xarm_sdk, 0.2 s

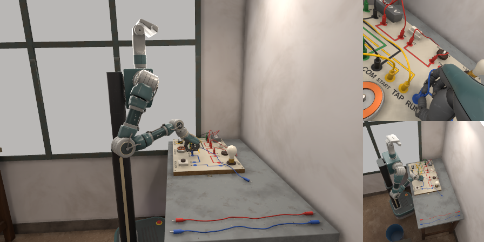R 326 -89 851, 3 14 -99, 100 -7 2, 1, tips 18 34 107, 19 56 108, 7 44 63, -10 42 56, -22 42 51. Base. Camera -75 -1246 1323, 27 94 -22, 96 -28 -2
arm.set_servo_cartesian([326.0, -89.4, 850.6, 179.1, -8.4, 86.3])
arm.set_gripper_position(12)
arm.move_thumb(17.7, 34.0, 107.0)
arm.move_index(19.1, 56.2, 108.1)
arm.move_middle(6.8, 44.4, 62.8)
arm.move_ring(-10.1, 41.6, 56.2)
arm.move_little(-21.7, 41.6, 51.1)
base.move(0.0, 0.0, 0.0)

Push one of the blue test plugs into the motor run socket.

arm.set_servo_cartesian([323.6, -89.9, 838.0, 179.8, -8.1, 86.2])
arm.set_gripper_position(5)
arm.move_thumb(21.5, 60.2, 89.2)
arm.move_index(23.8, 32.3, 89.6)
arm.move_middle(6.8, 44.6, 62.4)
arm.move_ring(-10.1, 43.6, 55.2)
arm.move_little(-21.4, 41.7, 50.6)
base.move(0.1, -0.1, 0.0)
